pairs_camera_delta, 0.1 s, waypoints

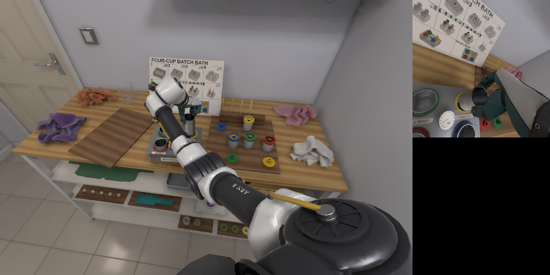R -76 -86 826, 0 71 70, 50 -61 61, 47, tips 15 15 124, 24 77 125, 6 77 125, -10 43 56, -22 42 51. Base. Head -37 45. Camera 695, 0 -71 -71

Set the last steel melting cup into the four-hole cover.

position x=+0 y=+8 z=+9 rotation rx=+0.0 ry=-0.3 rz=-0.3 grip=-14 thumb thumb_x=+1 thumb_y=+20 thumb_z=-4 index index_x=-1 index_y=-11 index_z=-2 middle middle_x=+0 middle_y=-10 middle_z=-2 ring ring_x=+0 ring_y=-1 ring_z=+0 little little_x=+1 little_y=-1 little_z=+1 | base forward=+0 left=+0 turn_left=+0.0 | head pan=+0.5 tilt=+0.1
